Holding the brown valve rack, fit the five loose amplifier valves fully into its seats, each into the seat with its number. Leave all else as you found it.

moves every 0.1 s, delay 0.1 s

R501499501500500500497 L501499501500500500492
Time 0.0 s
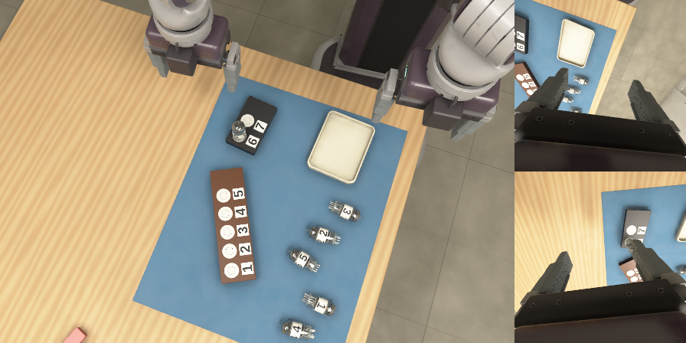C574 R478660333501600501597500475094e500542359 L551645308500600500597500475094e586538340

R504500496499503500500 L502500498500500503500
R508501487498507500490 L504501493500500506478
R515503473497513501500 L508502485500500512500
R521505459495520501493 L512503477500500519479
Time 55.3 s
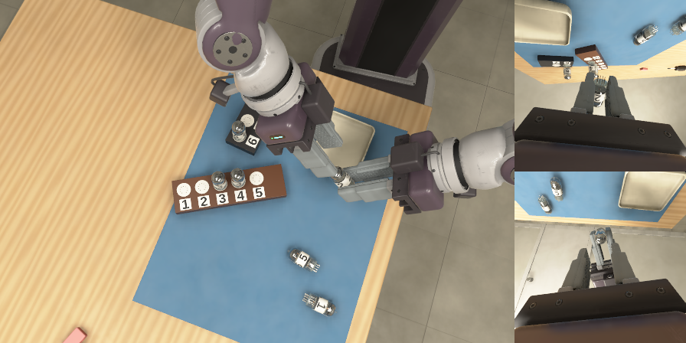C574 R523650297552579469525521595034e512548352 L529663291418557500482474405021e594569320

L500497503
L500499502500500501500
hold
hold
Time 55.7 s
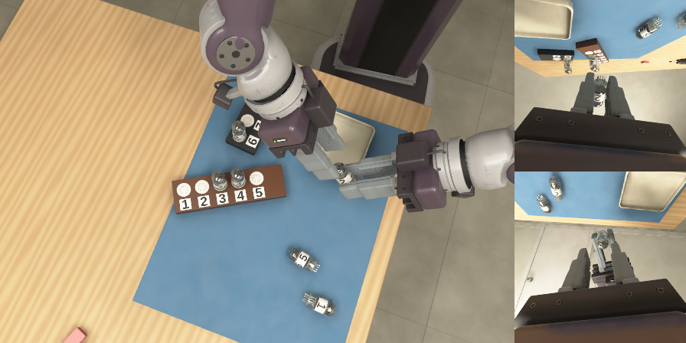C574 R523650296552579468525521594034e512549352 L529663292416555501482474405021e595570320

hold
R502502501
R504506501
R506511500
R508515499
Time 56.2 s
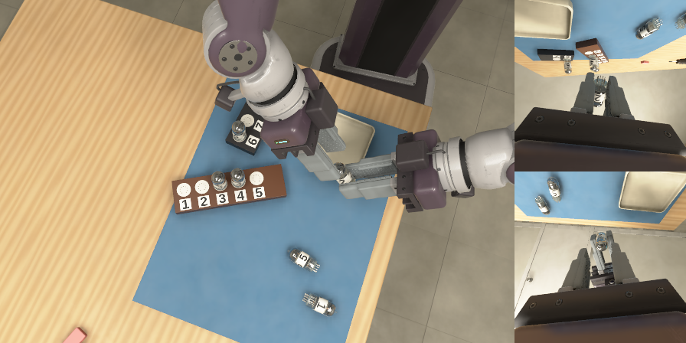C574 R525653296552579469525521595034e512551351 L529663292416555501482474405021e594570320

R510515497500501500500
R510512496
R506507498
R503503499
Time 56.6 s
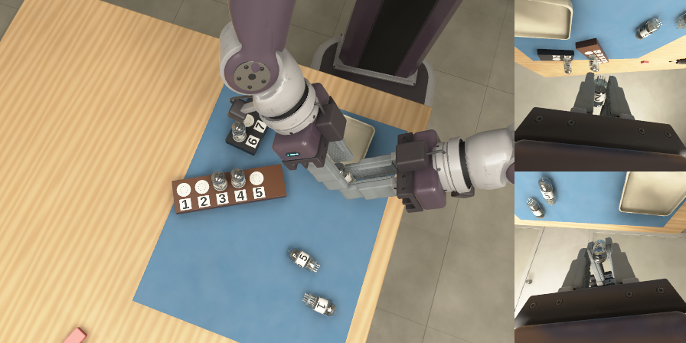C574 R528659295552579468526521594034e513555348 L529663292416555501482474405021e594570320

hold
hold
R501499501500500500465
hold
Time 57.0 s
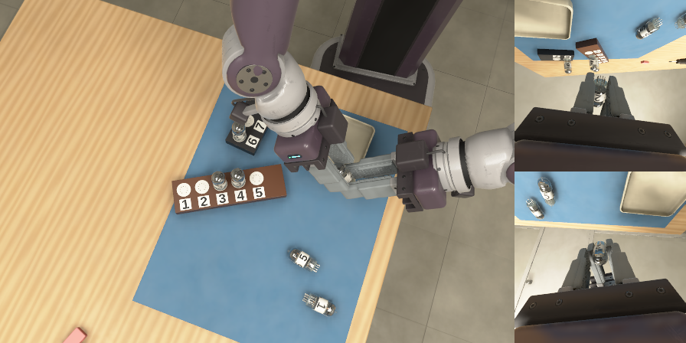C574 R528659295552579468526521594023e513555348 L529663292416555501482474405021e594570320

hold
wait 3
L501499501500500500529
hold
hold
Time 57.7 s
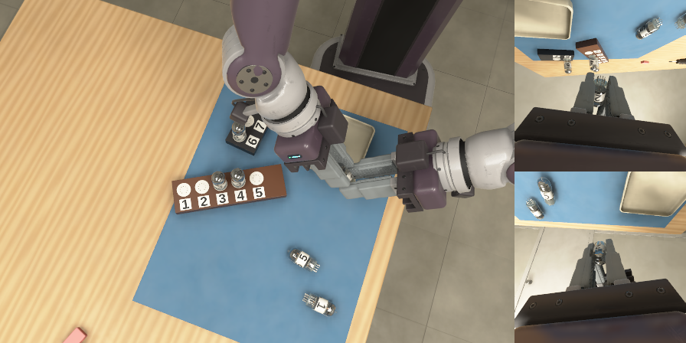C574 R528659295552579468526521594021e513555348 L529663292416555501482474405044e595570320

hold
Re500501498 L503497501e503501503
L508494501
R500497502 L509493502501499499500
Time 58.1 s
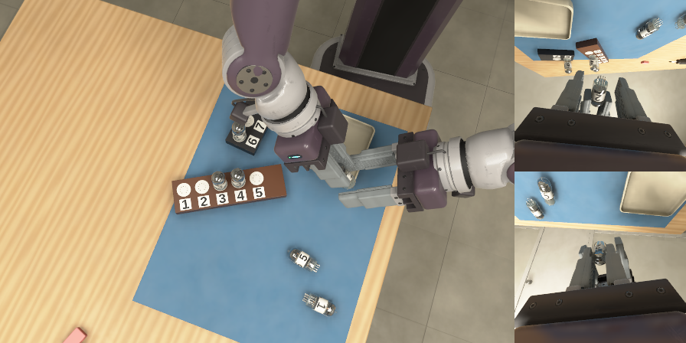C574 R528659295552579468526520594021e513555348 L530662292416555501482474405050e596570321

R497494503 L507494503502498498503
R488494504501499503500 L499499504504496498505
R475496505502498507500 L487506506505494497500
R461500504505497513500 L480510506506493495504
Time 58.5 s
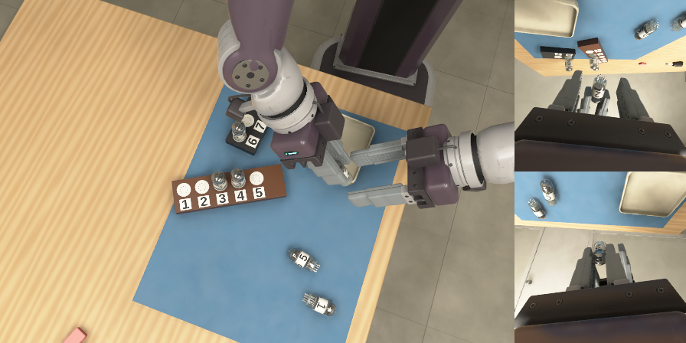C574 R524658296550581470524521595021e511553349 L531661293418557499486479403055e594568323

R450506503508496518500 L478511506506492495500
R443510502509495521500 L478512506506492496503
R441511502509494522500 L479511506506492496500
R441510502510494522500 L480511507505492495504
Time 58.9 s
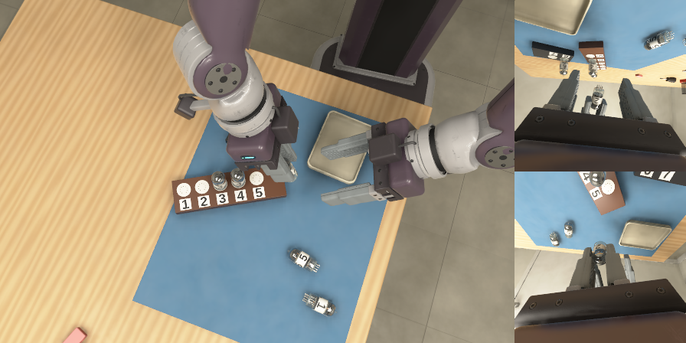C574 R502661297530594482513515598021e506554347 L521667295422563496496489401062e586571326

R443509502510495521500e495506493 L479511507505491496500e486511513
R451507502509496518500 L479510506505491496503
R465505502507496514500 L480510506505492496500
R480502501504498509500 L484508505504493497500
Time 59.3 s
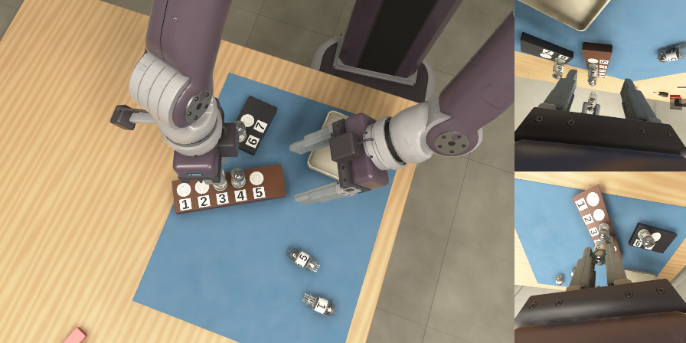C574 R480665298505600497503503600021e502559343 L511672298428568492508497400069e579575331

R492500500 L489505504502495498500
L495502503501497499500
hold
L501500501
